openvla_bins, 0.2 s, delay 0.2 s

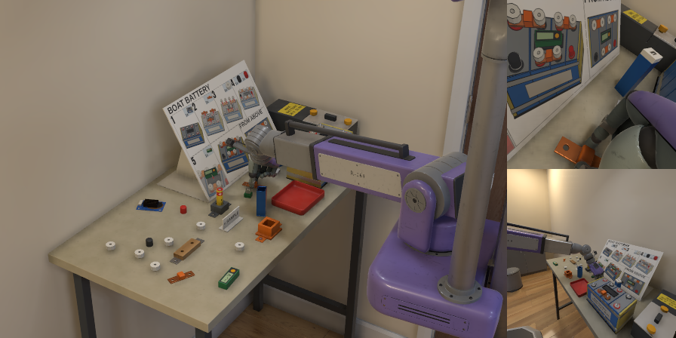R 2 39 2368, -23 83 50, 39 -39 83, 1, tips 15 33 121, 16 64 122, 6 34 81, -8 30 74, -17 31 65. Base. Camera 1245, 0 -86 -50

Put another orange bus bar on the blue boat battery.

128 119 123 128 128 128 1 128 128 128 128 128 128 128 127 126 128 127 126 128 128 127 128 128 128
